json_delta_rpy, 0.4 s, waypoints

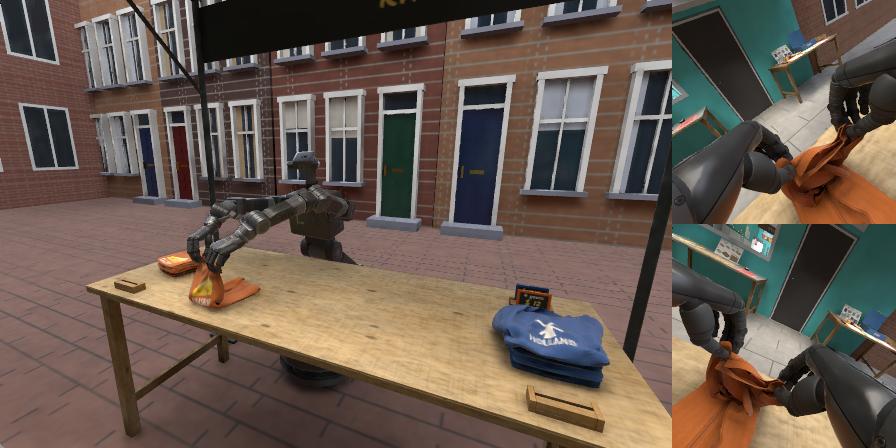R 771 9 151, 24 25 -94, 97 3 25, 0, tips 16 42 123, 21 56 125, 4 55 125, -12 51 122, -28 53 109. L 791 120 147, 18 -28 -94, -95 21 -25, 3, tips 16 -39 124, 21 -56 125, 4 -57 125, -12 -59 121, -28 -54 109. Base. Camera 1430 1049 545, -82 -53 -22, -54 84 0

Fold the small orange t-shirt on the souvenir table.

{"right": {"position": {"x": -3.8, "y": 1.3, "z": -3.0}, "rotation": {"roll": -0.1, "pitch": -0.6, "yaw": 0.0}, "thumb": {"thumb_x": 0.0, "thumb_y": 6.1, "thumb_z": -2.3}, "index": {"index_x": -0.8, "index_y": -6.3, "index_z": -2.1}, "middle": {"middle_x": 0.1, "middle_y": -1.3, "middle_z": -0.7}, "ring": {"ring_x": 0.0, "ring_y": -0.1, "ring_z": 0.0}, "little": {"little_x": 0.1, "little_y": 0.0, "little_z": 0.0}}, "left": {"position": {"x": -2.9, "y": 1.6, "z": -3.6}, "rotation": {"roll": -0.2, "pitch": -1.3, "yaw": 0.0}, "grip": 0.00, "thumb": {"thumb_x": 0.1, "thumb_y": -7.4, "thumb_z": -2.4}, "index": {"index_x": -0.4, "index_y": 4.9, "index_z": -1.7}, "middle": {"middle_x": 0.0, "middle_y": 3.2, "middle_z": -1.7}, "ring": {"ring_x": 0.0, "ring_y": 0.2, "ring_z": -0.1}, "little": {"little_x": 0.1, "little_y": 0.0, "little_z": 0.0}}, "base": {"forward": 0.0, "left": -0.2, "turn_left": 0.0}}
